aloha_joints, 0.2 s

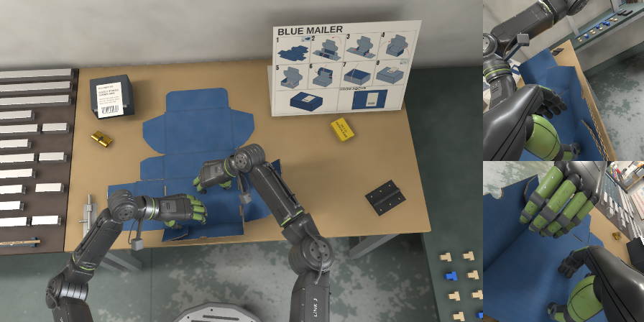R joints 76 7 -72 48 102 -75 -64, 558 30 17, 1 0 -100, -16 99 0, 49, tips 16 13 124, 24 77 125, 6 77 125, -10 41 61, -22 40 55. L joints 38 33 -28 105 84 -80 -27, 438 85 50, -6 -27 -96, -28 93 -25, 56, tips 16 -11 125, 21 -83 125, 4 -83 126, -12 -83 122, -28 -85 109. Torso joints 297. Base. Camera 176 -85 1290, 35 3 -94, 8 -100 0
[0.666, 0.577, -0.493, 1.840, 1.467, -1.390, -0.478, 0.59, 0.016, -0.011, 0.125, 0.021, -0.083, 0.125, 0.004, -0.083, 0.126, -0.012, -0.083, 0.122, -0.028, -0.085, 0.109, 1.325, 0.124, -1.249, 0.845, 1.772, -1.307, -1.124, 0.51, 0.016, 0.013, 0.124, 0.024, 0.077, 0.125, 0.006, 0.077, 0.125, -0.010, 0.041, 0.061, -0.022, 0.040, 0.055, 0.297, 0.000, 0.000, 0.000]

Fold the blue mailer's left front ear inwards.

[0.667, 0.575, -0.493, 1.836, 1.467, -1.390, -0.480, 0.59, 0.016, -0.010, 0.125, 0.021, -0.083, 0.125, 0.004, -0.083, 0.126, -0.012, -0.083, 0.122, -0.027, -0.085, 0.109, 1.293, 0.125, -1.252, 0.830, 1.770, -1.290, -1.154, 0.35, 0.016, 0.019, 0.124, 0.024, 0.077, 0.126, 0.006, 0.076, 0.125, -0.010, 0.041, 0.061, -0.022, 0.040, 0.055, 0.297, 0.000, 0.000, 0.000]
